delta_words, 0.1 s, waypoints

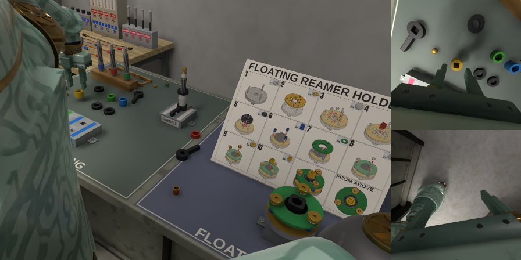R 140 302 -193, 0 100 0, 20 0 -98, 110. L -384 460 931, -1 100 0, 98 1 -21, 40. Base. Camera 526, 5 55 83, 100 -8 0

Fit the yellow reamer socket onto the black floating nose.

R right 0 L right 2 down 10 away 2 cw 1
